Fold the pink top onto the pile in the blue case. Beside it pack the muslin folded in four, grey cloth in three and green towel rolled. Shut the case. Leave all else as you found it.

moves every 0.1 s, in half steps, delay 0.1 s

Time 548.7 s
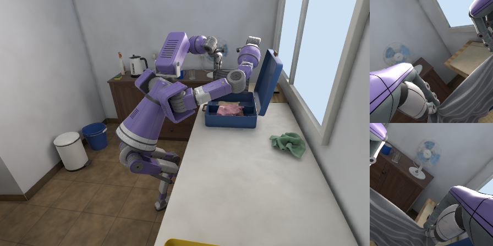C529 R592598604502599517511483598000t513541625i521551625m504551626r488547622e559591517 L549598613506599513459514410000t513457623i522452625m502450625r487453622e484567638

hold
hold
hold
hold
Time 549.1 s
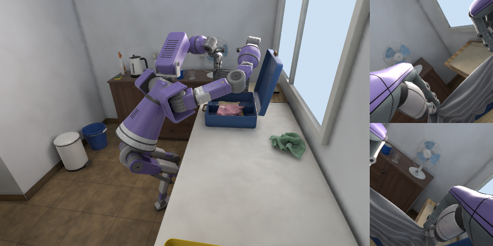C529 R592598604502599517511483598000t513541625i521551625m504551626r488547622e559591517 L549598613506599513459514410000t513457623i522452625m502450625r487453622e484567638

hold
hold
hold
hold
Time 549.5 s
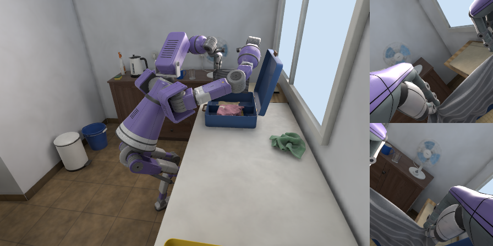C529 R592598604502599517511483598000t513541625i521551625m504551626r488547622e559591517 L549598613506599513459514410000t513457623i522452625m502450625r487453622e484567638

hold
hold
hold
hold
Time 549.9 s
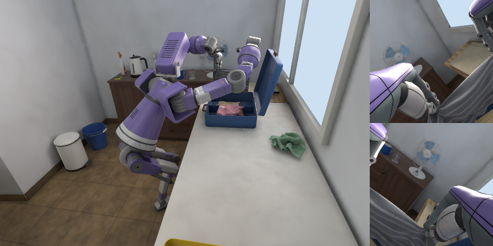C529 R592598604502599517511483598000t513541625i521551625m504551626r488547622e559591517 L549598613506599513459514410000t513457623i522452625m502450625r487453622e484567638

hold
hold
hold
hold
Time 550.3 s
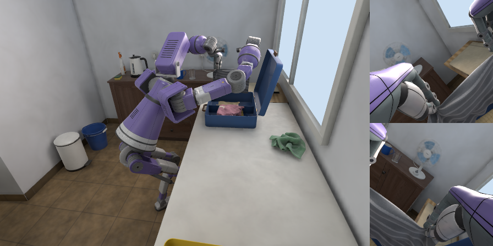C529 R592598604502599517511483598000t513541625i521551625m504551626r488547622e559591517 L549598613506599513459514410000t513457623i522452625m502450625r487453622e484567638

hold
R502512501 L501512503
R503524503 L505526506500498500500
R507538504 L506538506
R507542504498502499500 L506544506500498500500
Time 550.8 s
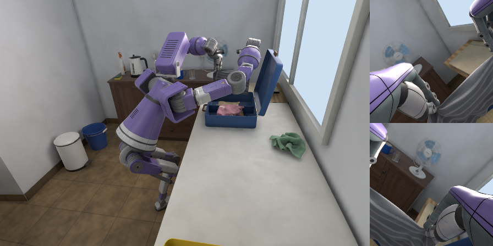C529 R593602605502599517511483598000t513541625i521551625m504551626r488547622e560594516 L550602614506599513460514410000t513457623i522452625m502450625r487453622e485569639

R505546504 L505544506500498500500
R503546503 L503546505
R504548501 L501546503500498500500e501506504
R502546501 L502548501e498496499
